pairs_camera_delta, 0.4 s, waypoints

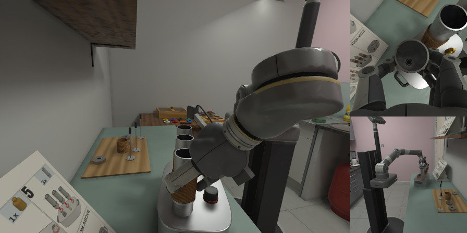R 24 146 379, -44 65 62, 74 -14 66, 54, tips 0 -37 175, 30 32 177, 0 40 178, -30 31 177. Base. Camera 419, 4 -97 -24

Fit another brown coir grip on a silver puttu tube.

position x=-1 y=+12 z=+4 rotation rx=+0.1 ry=+0.0 rz=-0.1 grip=-15 thumb thumb_x=+0 thumb_y=+27 thumb_z=-8 index index_x=+0 index_y=-12 index_z=-3 middle middle_x=+0 middle_y=-19 middle_z=-4 ring ring_x=+0 ring_y=-11 ring_z=-3
